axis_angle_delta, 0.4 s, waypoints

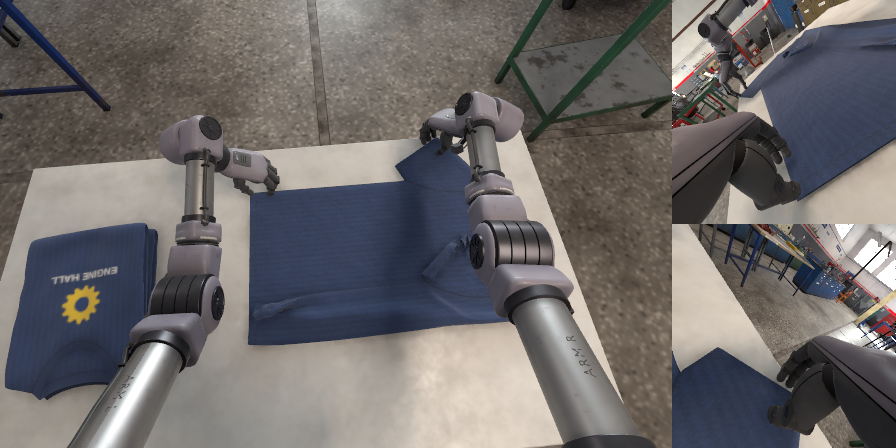R 712 -287 29, 0 0 -100, 86 52 0, 33, tips 15 23 124, 23 70 125, 5 71 125, -13 71 122, -33 72 110. L 592 179 30, 0 0 -100, -5 100 0, 33, tips 15 -23 125, 23 -71 125, 5 -71 125, -13 -72 122, -33 -72 109. Base. Camera 216 -2 741, 36 -2 -93, -4 -100 0

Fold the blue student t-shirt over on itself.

right position: 0.0 0.0 -1.1; rotation: 0.44 -0.90 0.01 2.0; gripper: 3.3; thumb: 0.0 0.0 0.0; index: 0.0 0.0 0.0; middle: 0.0 0.0 0.0; ring: 0.0 0.0 0.0; little: 0.0 0.0 0.0
left position: -0.2 -0.3 -1.2; rotation: -1.00 0.06 0.05 0.9; gripper: 3.3; thumb: 0.0 0.0 0.0; index: 0.0 0.0 0.0; middle: 0.0 0.1 0.0; ring: 0.0 0.0 0.0; little: 0.0 0.0 0.0
base: 0.0 0.0 0.0
